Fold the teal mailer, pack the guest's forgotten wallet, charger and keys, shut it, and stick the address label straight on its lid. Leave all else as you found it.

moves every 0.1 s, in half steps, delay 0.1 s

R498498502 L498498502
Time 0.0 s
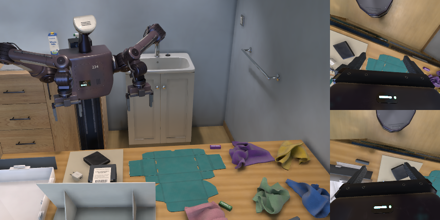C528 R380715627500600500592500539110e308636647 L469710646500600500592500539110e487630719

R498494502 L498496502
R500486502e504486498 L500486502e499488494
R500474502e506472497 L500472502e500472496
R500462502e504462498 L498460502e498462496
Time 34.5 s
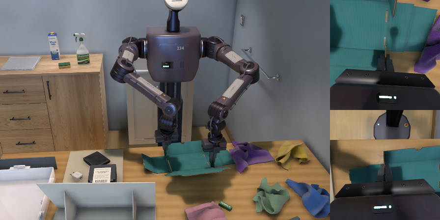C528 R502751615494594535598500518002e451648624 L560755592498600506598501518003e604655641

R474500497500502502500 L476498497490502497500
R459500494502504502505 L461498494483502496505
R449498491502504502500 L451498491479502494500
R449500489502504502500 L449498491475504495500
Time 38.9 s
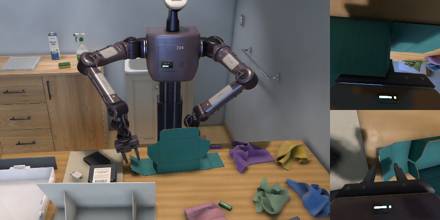C528 R463755592523597504596476514050e409645640 L544758595512559420599500515002e603663642

hold
R504498502500500498500
R520494496503498488500
R537492492504494477500
R544496497503496474500
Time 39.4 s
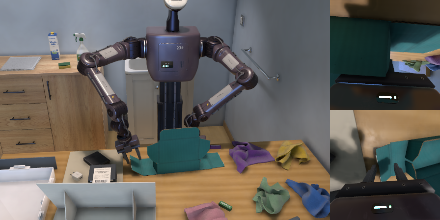C528 R466755592530595505594470515050e409646640 L544758595512559420599500515002e603663642

R543500506505498473500
R537512508504500477500
R531522507502500482500
R525526505503500490500
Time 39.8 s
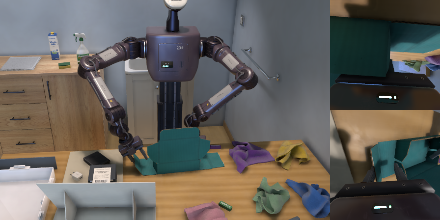C528 R474756592547588508587453516051e408651641 L544758595512559420599500515002e603663642

R525522505
R519502504
R515480504
R523458504
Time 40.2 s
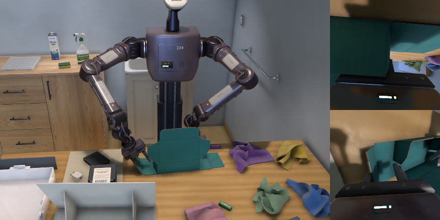C528 R478759593549587509586450515051e410654640 L544758595512560421599500515002e603663642

R533446507e498476498
R551444509e505476493 L500512502
R566450511e513482491
R572466513
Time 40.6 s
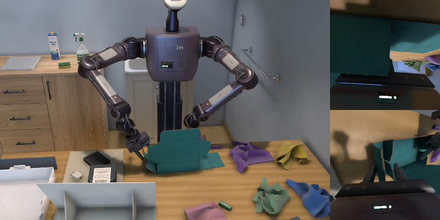C528 R484748594548587509586451515051e409650640 L544757595513560421599500516002e603664642

R570482513
R547496507
R516502502500500498500
hold
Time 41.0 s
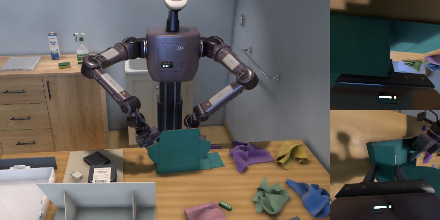C528 R495744596548587509586451515051e413648637 L544757595512560421599500516002e603664642

hold
R469488493493504495503
R434472485487508489500
R410468481484510486500e426490564
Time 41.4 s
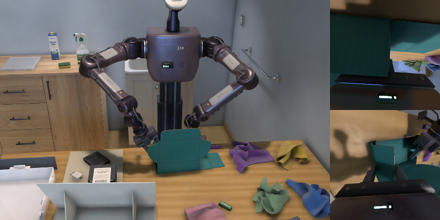C528 R490742595551586505585449515050e410648639 L544757595512560421599501515002e603664642

R399476480484512484500e431494572
R399490479484514484500e441504569
R409504477485514488500e458510559
R432522481485512490500e474514541
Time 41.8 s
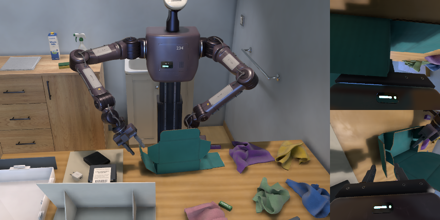C528 R468738590561579490579441514054e394647655 L544757595512560421599500515002e603664642

R458538486483514492500e485518526
R497546494483514496500
R532544497482514498500
R561534502482514498500
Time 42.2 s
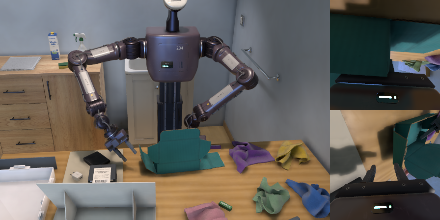C528 R462747587563573474577438514054e390651662 L544757595512560421599500516002e603664642

R579522506482514498500
R585510507484514498500
R579504508486512497500
R569500505485510506500e523518471
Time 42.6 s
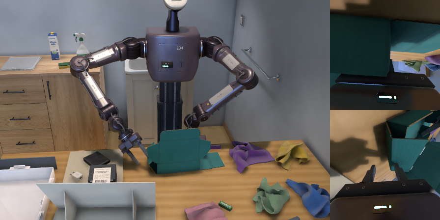C528 R479751588561567458577438514054e392657660 L544757595512560421599500516002e603664642

R559504504484510516500 L498514502500502500500
R550504501484510524500
R545502503485508532500
R539502508488504535500
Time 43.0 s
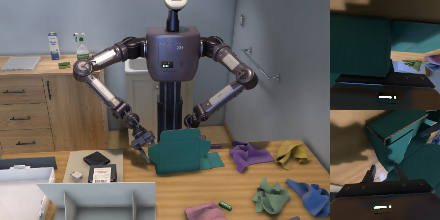C528 R491749589550567445585449515054e397661655 L544757595513559421599500516002e603664642

R531504509492500537500
R523506506494500539500e549500451
R512508501494500539493e551498452
R504514500494498537500e548504461
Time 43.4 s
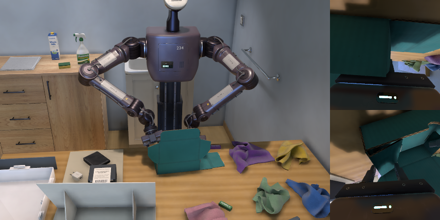C528 R497750590529574440596475516054e406662645 L544757595513559421599500516002e603664642

R498520498495498533490e545512469
R494530499497500526500e538516476
R494534499498500516500
R498534502499500508497
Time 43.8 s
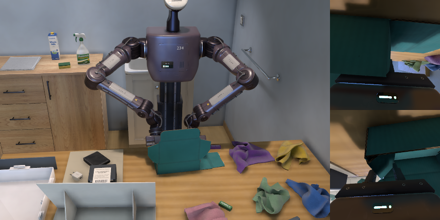C528 R496755590513577437598498517044e415664638 L544757595513560421599500516002e603664642

R494530501500500502484
R492518501
R496508502500500498490
R490506501500500500490
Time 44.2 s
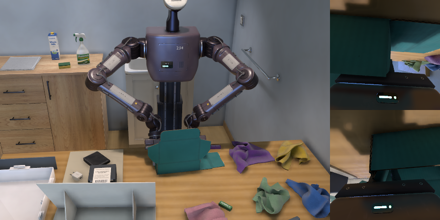C528 R494759589511576436598500517025e417666638 L544757595513560421599500516002e603664642

R488506501502500500490
R490504501502500502490
R494502501500500502492
hold
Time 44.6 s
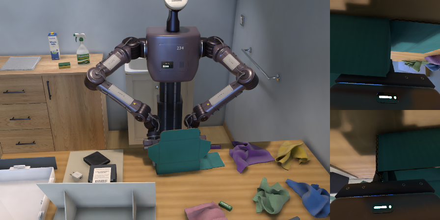C528 R492760589512577437598500518011e415665639 L544757595512560421599500516002e603664642

R500502502500502500500
hold
R500504502
hold
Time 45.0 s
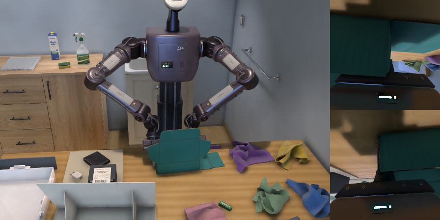C528 R492760589512577437598500518009e415665639 L544757595512560421599500516002e603664642

R500508504
R501516506
R499526510e512506495
R499536512
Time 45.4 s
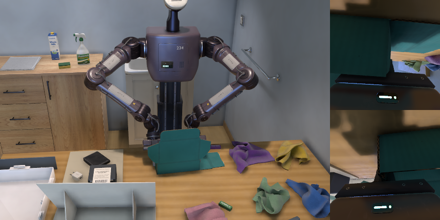C528 R492760589512576436598500517009e415665639 L544757595512560421599500516002e603664642

R498546516
hold
R498542516
hold
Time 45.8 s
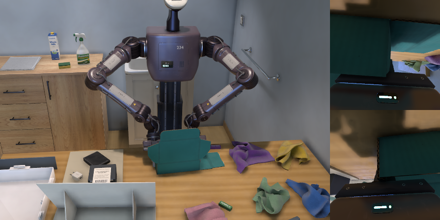C528 R492761589511577437599500517010e416665639 L544757595512560421599500516002e603664642

hold
R499526510 L498506500500500500490
R499516508 L498500498500500500514
R501514506 L498498498
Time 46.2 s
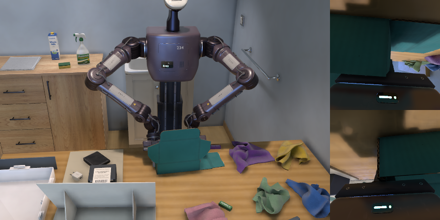C528 R492761589511577438598500517009e416666639 L544757595512560421599500516002e603664642

R501512506 L498498498498500500500
hold
hold
hold
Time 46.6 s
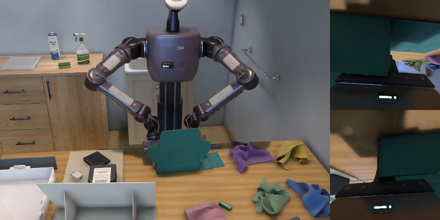C528 R492761589511577438598500517009e415666639 L544757595512560421599500516016e603664642

L498498504502500502506
L493484513515498508500
L488468523530496515500e562540554
L495452527533500527500e571530567
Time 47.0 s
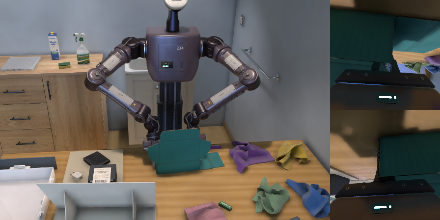C528 R492761589511577438598500517009e415666639 L542755596510566426599503517022e607666645

L503442526532504539528e576498568
L531464531534506541500e580466572
L564496537538510534500
L576516538542512520500
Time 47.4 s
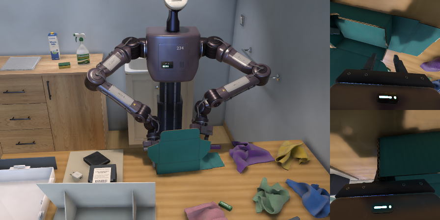C528 R492761589511577438598500517009e415666639 L547746603488584446595525517050e624666661

L572526537547512505500
L543540526547510491500
L508550515542508483500
L476536505537506484500
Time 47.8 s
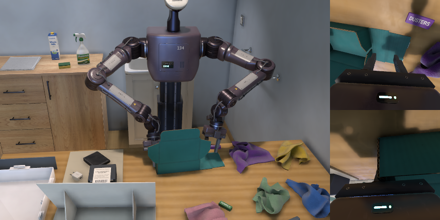C528 R492761589511578438598500518009e415666639 L560753610484596479596520518050e630661667

L457514496531504487500
L453500493519502492500e435502437
L457498494e456500460
L502500500
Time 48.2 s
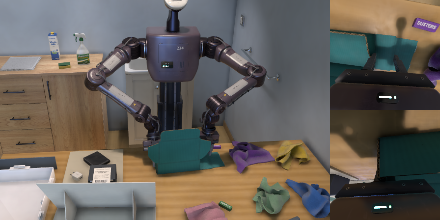C528 R492761589511578438598500518009e415666639 L551756609491600498598509518050e616664651

L555502504
L583508505
L587518505
L565522503
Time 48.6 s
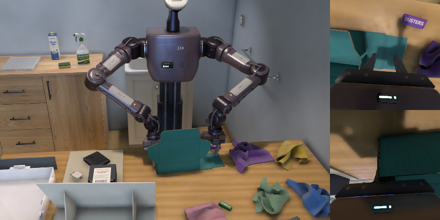C528 R492761589511578438598500518009e415666639 L563758610491600498598509518050e620663655

L538522500
L516514498
hold
L500500500
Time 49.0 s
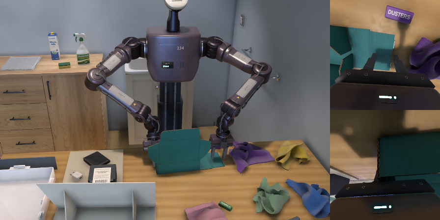C528 R492761589511578438598500518009e415666639 L570762609491600498598509518050e624663660

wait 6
L498506502
L496514504502500500500
L488512501
L480502498e486498483
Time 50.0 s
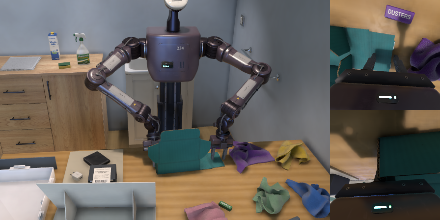C528 R492761589511578438598500517009e415666639 L570764610491600498598509518050e623664659

L484492498
L488480499498500504500
L484460498496500517500
L476444497495502527500
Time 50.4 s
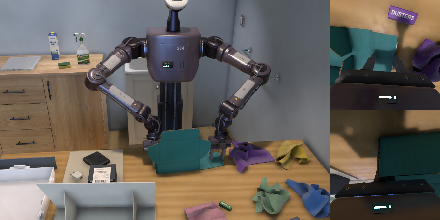C528 R492761589511578438598500517009e415666639 L569763609492600499598509519051e623663658

L463440496494502535500
L457448494492500539500
L461480494492500537500
L471512495493500533500
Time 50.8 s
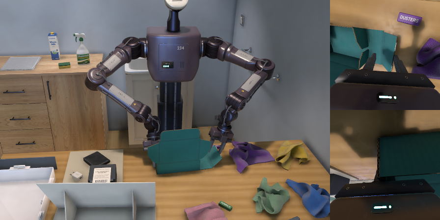C528 R492761589511578438598500517009e415666639 L563751609469595494593531517051e630660666

L476532497495500527500
L476538497496500517500
L474534497499500508500
L474524497
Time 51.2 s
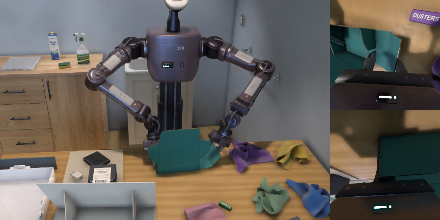C528 R492761589511578438598500517009e415666639 L558757607452587491586549516050e630665669

L482504498
L486480499
L482458498e501482492
L474448497
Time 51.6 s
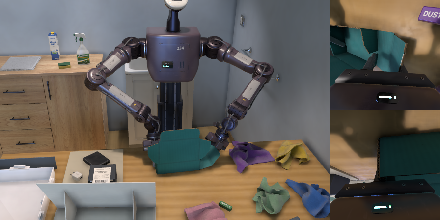C528 R492761589511578438598500517009e415666639 L554758607450586491585550516050e629666668

L461448494
L449454491
L438468488
L443478490498500500503
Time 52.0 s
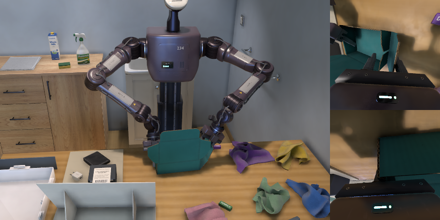C528 R492761589511578438598500517009e415666639 L546747605451587491585550516050e628664664

L496472496492496503500
L555466508485492506500
L594470516481490508500e564470596
L604478517481488510500e557468605
